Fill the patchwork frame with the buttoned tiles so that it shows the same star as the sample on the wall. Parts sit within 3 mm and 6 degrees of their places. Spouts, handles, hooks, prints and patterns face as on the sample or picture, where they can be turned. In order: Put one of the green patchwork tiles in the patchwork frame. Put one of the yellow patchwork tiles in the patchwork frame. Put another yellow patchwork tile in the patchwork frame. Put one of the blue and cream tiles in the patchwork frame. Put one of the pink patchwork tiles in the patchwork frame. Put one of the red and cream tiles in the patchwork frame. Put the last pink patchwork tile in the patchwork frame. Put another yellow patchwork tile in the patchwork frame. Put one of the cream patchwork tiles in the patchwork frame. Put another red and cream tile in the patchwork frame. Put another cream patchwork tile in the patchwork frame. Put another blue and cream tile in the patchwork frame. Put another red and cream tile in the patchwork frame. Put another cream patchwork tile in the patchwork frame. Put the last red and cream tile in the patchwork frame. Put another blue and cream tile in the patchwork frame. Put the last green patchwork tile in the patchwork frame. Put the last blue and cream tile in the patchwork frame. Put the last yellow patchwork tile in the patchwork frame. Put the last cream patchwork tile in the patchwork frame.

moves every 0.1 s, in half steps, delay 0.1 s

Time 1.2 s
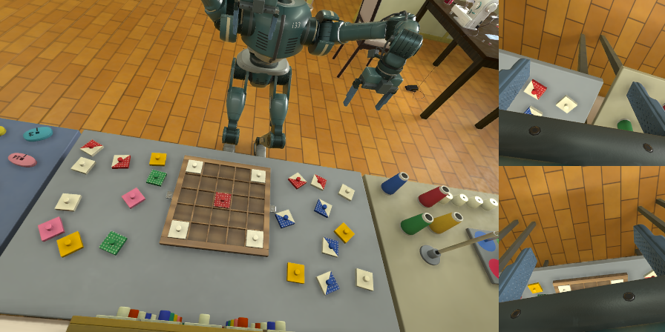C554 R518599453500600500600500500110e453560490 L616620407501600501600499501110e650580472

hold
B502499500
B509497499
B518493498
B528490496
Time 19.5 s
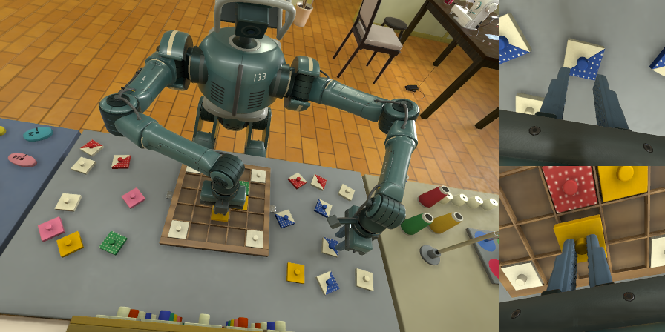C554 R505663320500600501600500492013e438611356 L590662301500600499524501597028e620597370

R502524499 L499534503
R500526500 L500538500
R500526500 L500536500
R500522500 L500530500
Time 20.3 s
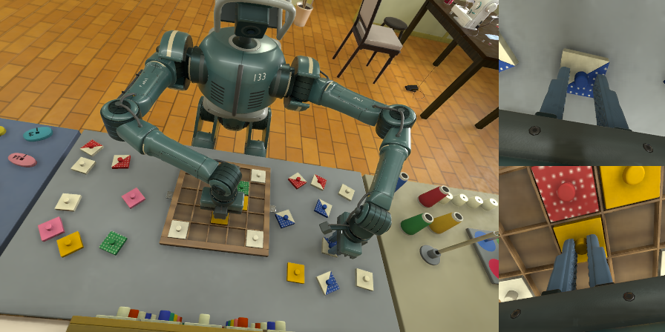C554 R505671320501600501600499492013e438615355 L590673302500600500524500597028e620602369

R500500500500500500515 L500500500500500500472
hold
hold
hold
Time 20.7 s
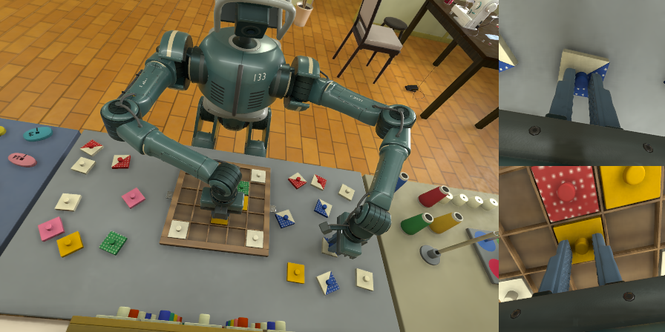C554 R505671320501600501600499492028e438615355 L590673302500600500524500597013e620602369

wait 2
R500498500 L500498500
R500490500 L500490500
R498480501 L498478501
R483466498500504500500 L483462507500498500500
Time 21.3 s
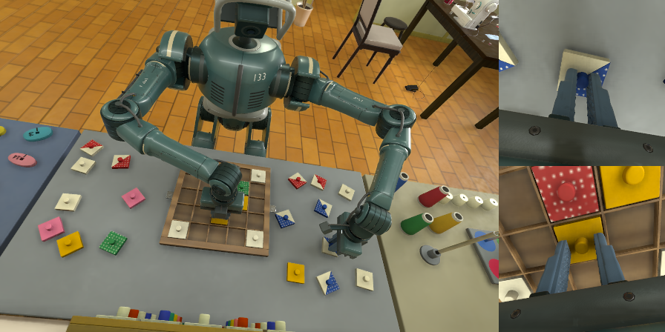C554 R505670320501600501600499492028e438614355 L590671302500600500524500597013e620601369

R463458495500510500500 L463454516e494474501
R433466491500516500500 L433462528502498499500e487470498
R410480490500520500500 L409478539503496501500e482474492
R399492487500522500500 L398492543501496502500e477480488
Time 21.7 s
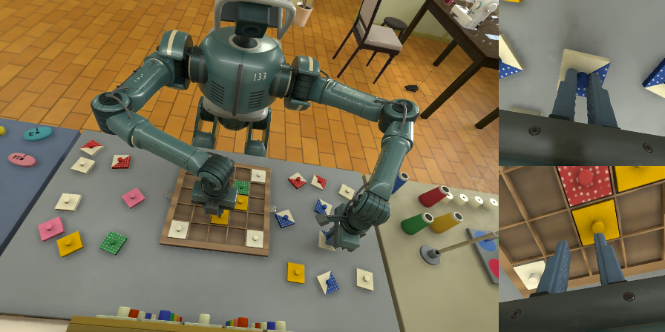C554 R494662318501600501599499483028e427610359 L580663306500600500523500597013e618595369

R399498487500522500500 L398498543500496500500
R397500488500522500500 L398500543500496500500
R397500488500522500500 L398500543501496502500
R399500487500522500500 L398500543501496502500
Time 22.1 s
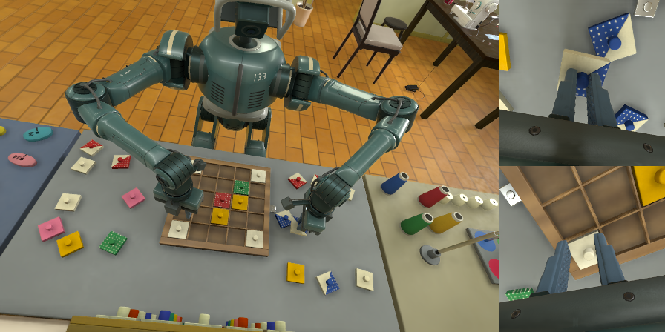C554 R472662315501600500594499467028e413611365 L558662315500600500520500598013e611592364

R399500487501522502500 L398502543501496502500e446478473
R399502487501522502500 L398500543500496500500
R399500487500520500500 L399500545500496500500
R399500487500520500500 L399500545501496502500
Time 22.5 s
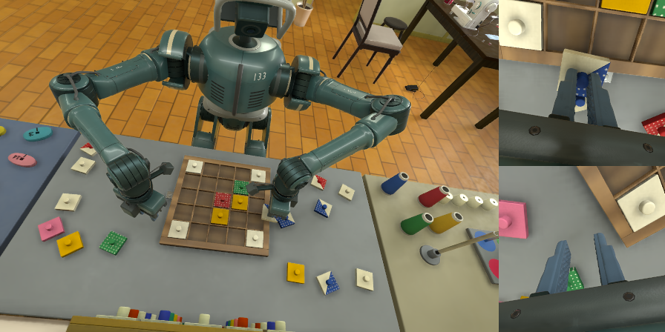C554 R448662312501600500587499451028e402612373 L533663326500600500516500599013e598588358

R399500487500522500500 L400500542501496502500
R399500487498522501500 L398500543500496500500e419484481
R399500487498522501500 L398500543500496500500e414484486
R401500486501522502500 L398498543501496502500e415490490
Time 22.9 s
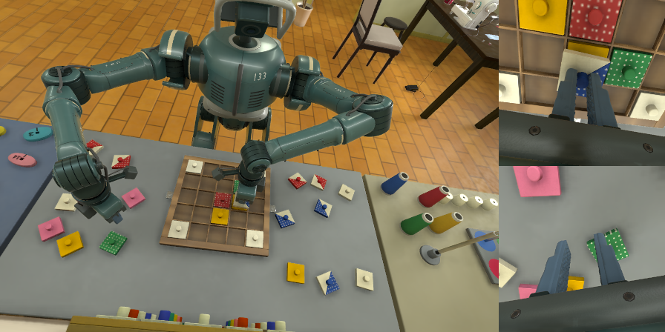C554 R428662309501600500579499439028e396612379 L514663334501600500514500599013e580585354

R399500487501522502500 L399500545501496502500
R399500487500520500500 L399500545500496500500
R400500489500522500500 L402500543498496501500
R414500488501522502500 L413500537498496501500
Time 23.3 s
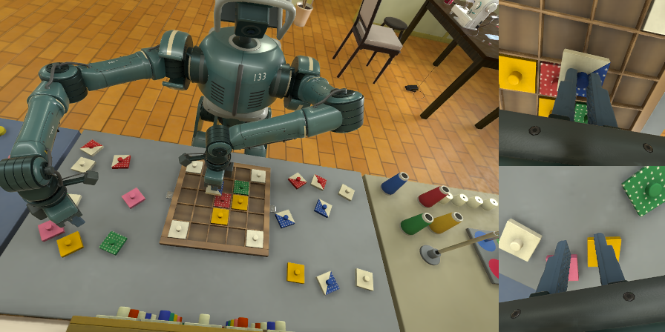C554 R406662306501600500568499427028e394613381 L492663344500600500511500599013e561585353

R428500490499520503500 L428500531501496502500
R452500492498514501500 L450500521501496502500
R470500496498510501500 L470500512
R487498498 L487498505
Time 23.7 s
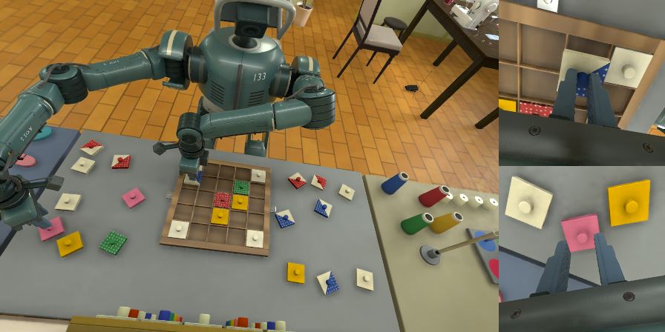C554 R393662304501600500558500418028e395613380 L479663350500600500507500600013e550586354

hold
R500500500
hold
R500502500 L500502500
R501512497 L502508499
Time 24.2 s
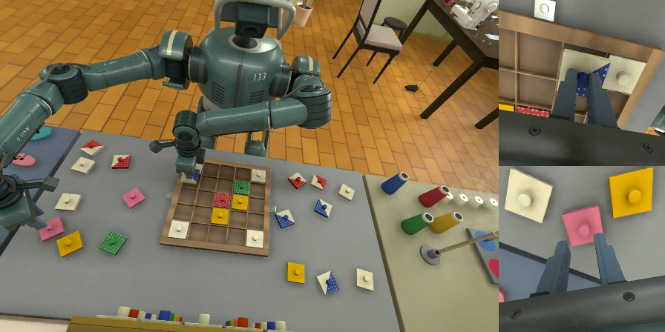C554 R392662304500600500557500418028e395613380 L478663350500600500508500600013e549586355

R502522495 L503516498499500498500
R502534495503500501500 L503522498
R501538497 L502526499
R499536498500500500500 L500526500
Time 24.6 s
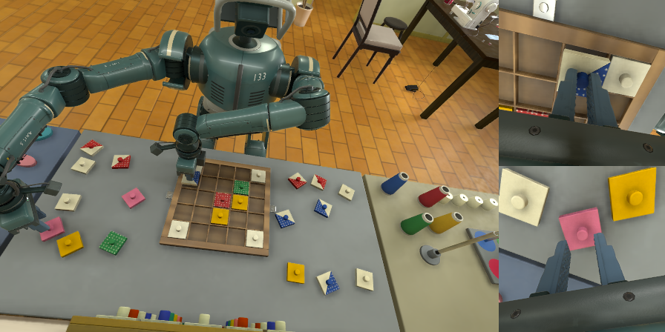C554 R392667303500600501557501418028e396615379 L478666350500600500508500600013e549588354

R499530498 L500520500
R500522500 L500514500
R502512499 L500508500
R500504500 L500504500
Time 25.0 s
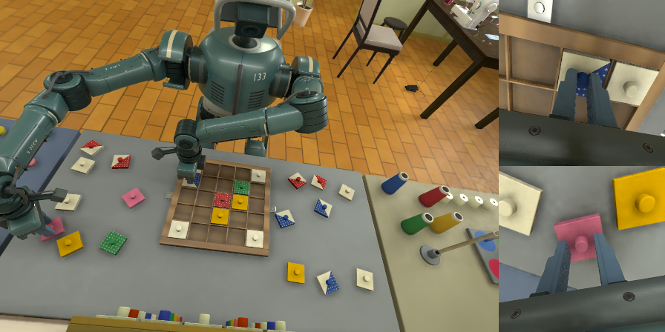C554 R392673303500600500557500418028e396618379 L478670350500600500508500600013e548589353

R500502500
R500500500500500500472 L500502500502500499515
hold
R500500500 L500502500500500500500
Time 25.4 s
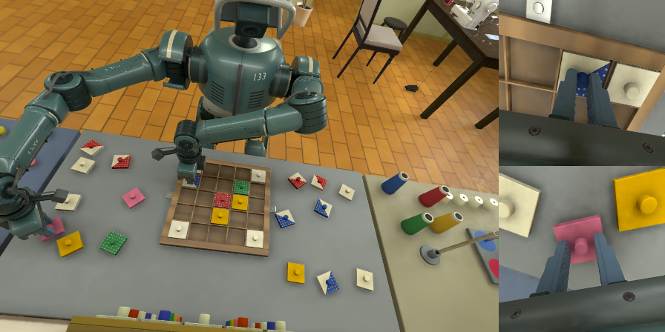C554 R392674303500600500557500418022e396618379 L478670350501600500508500600018e548590353

hold
hold
hold
R500498500 L500498500
R500490500 L500490500
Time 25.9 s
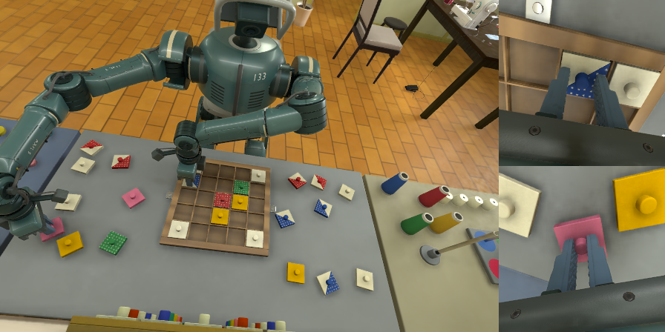C554 R392674303500600500557500418013e396618379 L478670350501600500508500600028e548589353

R503478501 L503480501
R517464502500504500500 L515468503500502500500e516474507
R537454505500508500500 L531460503500504500500
R566460507500510500500e497476506 L557466505500506500500
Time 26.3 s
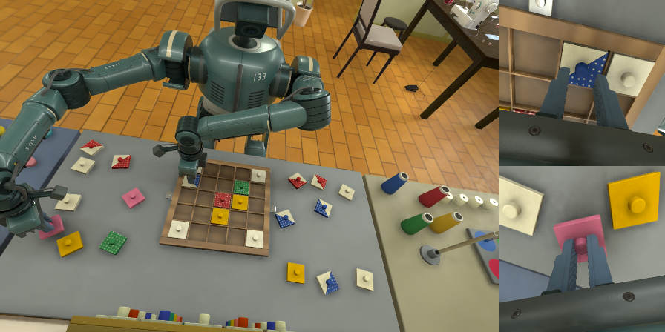C554 R396667304500600500554500416013e395615379 L482664350501600500509500600028e552585354

R588476511500514500500 L579478506500508500500
R601490513500516500500 L592490509500508500500
R604496513502516499500 L593498508500508500500
R604500511502514499500 L593500508502508499500
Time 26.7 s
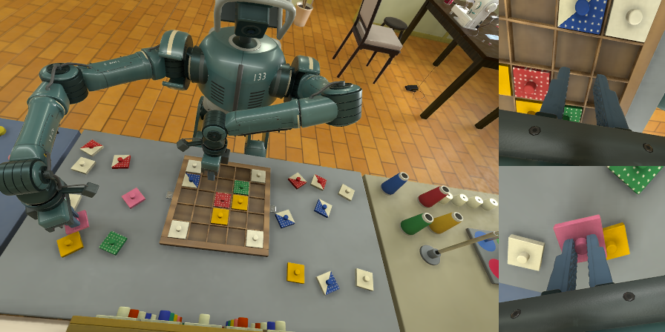C554 R416663306500600500545500411013e396612379 L500661352500600499515501599028e570581355

R604502511500514500500 L593500508502508499500
R604500511500516500500 L594500509501508497500
R604500511499516498500 L594500509499508498500e588498527
R604500511499516498500 L592500509500508500500e589500533
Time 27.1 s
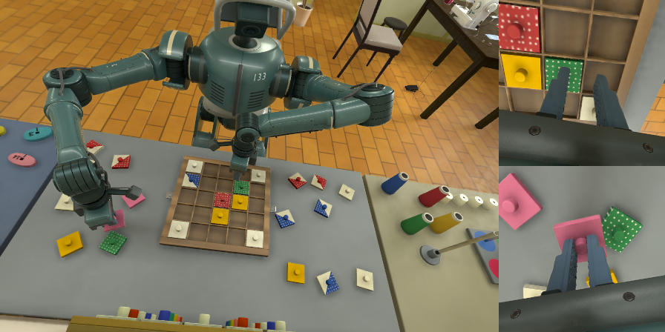C554 R439663309500600500535501406013e401612374 L520661354500600499521500598028e590581359

R605500512500516500500 L593500508500508500500e592508538
R604500511500514500500 L593500508502508499500e592516543
R604500511500514500500 L593500508502508499500e592520550
R603500512500516500500 L593500510502510499500
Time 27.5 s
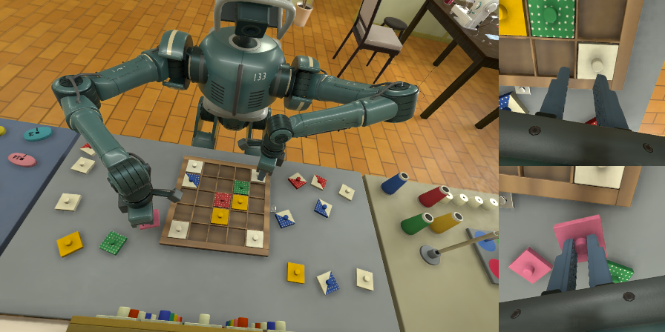C554 R462663312500600500524501403013e410612367 L540661356500600500527500596028e611584368

R603500512500516500500 L593500510499510498500
R604500511499516498500 L594500509499508498500
R604500511499514498500 L593500508500508500500
R604500511500514500500e572488474 L593500508502508499500
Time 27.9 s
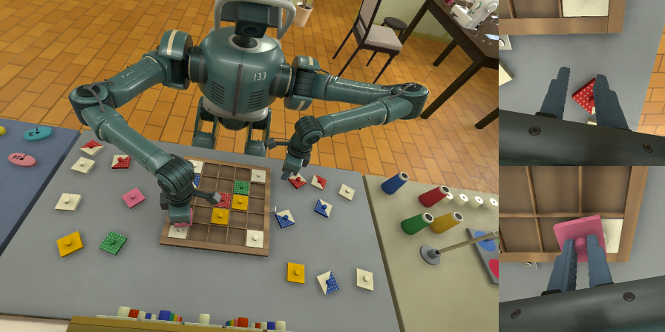C554 R484663315500600500512500401013e423611360 L560661358499600500533501594028e630593384

R604500511500516500500e578488475 L593502508502508499500
R604498511499516498500e581494478 L594500509500508500500
R600498511499514498500e582498482 L592500509499508498500
R590500510500514500500e574502489 L582500507501508497500
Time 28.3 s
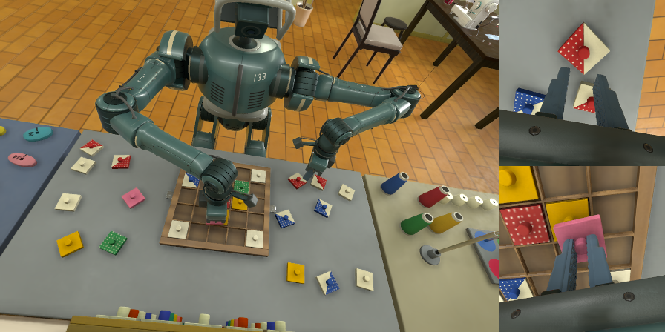C554 R506663317500600501501501400013e441609355 L580661360499600500539501592028e642609403

R576500508500514500500 L569500505501508497500
R551500506499512498500 L548500503500506500500
R531500503497508499500 L529500502500504500500
L513498499
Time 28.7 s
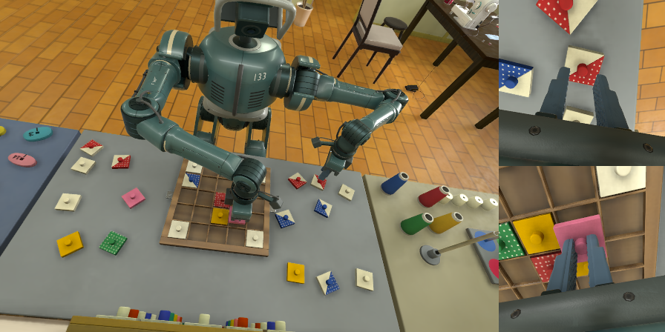C554 R519663319500600500492500400013e451610354 L591661361499600500544500590028e644618413

R502500499500500500500
hold
hold
R501508502 L500512500
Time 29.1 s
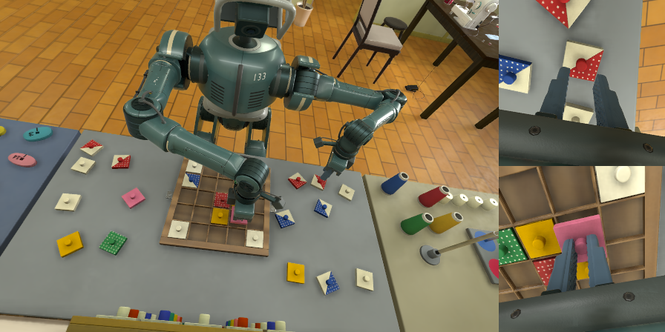C554 R519663319500600500492500400013e452610354 L592661360500600500544500590028e644618413

R501516502 L500522500
R500524500502500499500 L502532499
R500526500 L501538497
R500526500 L500536500
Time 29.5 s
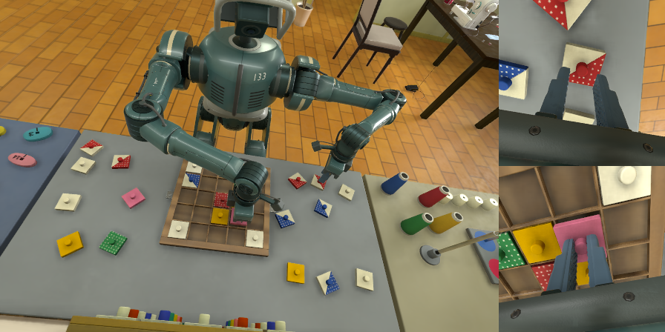C554 R519668319501600501492501400013e452612354 L592668360500600500544500590028e644619413

R498522501 L500528500
R498514501 L500520500
R500508500 L500512500
R502504499
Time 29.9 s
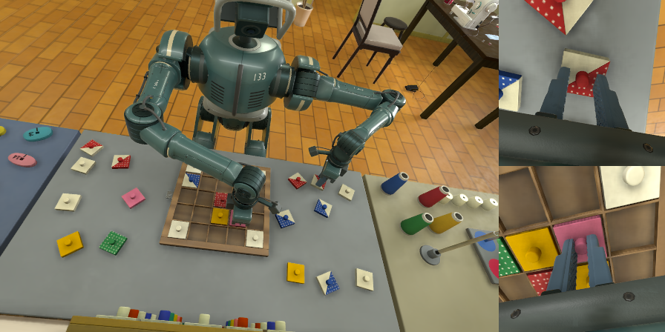C554 R519671319501600501492501400013e451614354 L592672360500600500544500590028e644619414

hold
hold
R500500500499500498515 L500500500499498498472
hold
R500500500500500500500 L500500500500500500500
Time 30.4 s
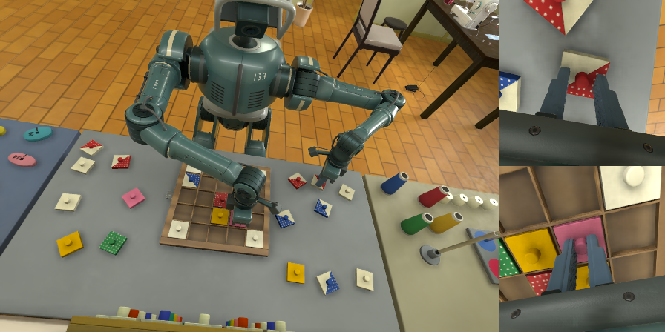C554 R519671319501600501492501400019e451614354 L592672360500600500543500590028e644619414

hold
hold
R500500500
hold
